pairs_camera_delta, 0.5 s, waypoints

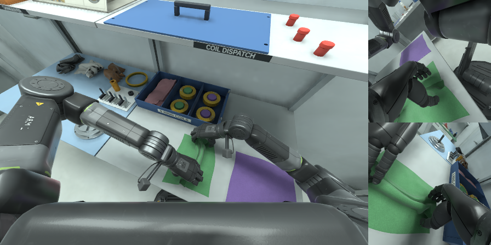R 87 97 591, -1 55 84, -93 -32 20, 62, tips 15 8 125, 21 85 125, 4 85 125, -13 86 122, -28 88 110. L 6 221 494, 2 56 83, -93 -31 22, 62, tips 15 -8 124, 21 -86 125, 4 -85 125, -12 -86 121, -27 -88 109. Base. Head 0 54. Camera 575, 0 -55 -83

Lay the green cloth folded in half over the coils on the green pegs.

R: position x=+3 y=+0 z=-3 rotation rx=+3.1 ry=-6.4 rz=+4.2 thumb thumb_x=+0 thumb_y=+0 thumb_z=+0 index index_x=+0 index_y=+0 index_z=+0 middle middle_x=+0 middle_y=+0 middle_z=+0 ring ring_x=+0 ring_y=+0 ring_z=+0 | L: position x=+9 y=+10 z=-6 rotation rx=+3.9 ry=-7.6 rz=+5.1 thumb thumb_x=+0 thumb_y=+0 thumb_z=+0 index index_x=+0 index_y=+0 index_z=+0 middle middle_x=+0 middle_y=+0 middle_z=+0 ring ring_x=+0 ring_y=+0 ring_z=+1 little little_x=+0 little_y=+0 little_z=+0 | base forward=+0 left=+0 turn_left=+0.0 | head pan=-0.1 tilt=+0.0
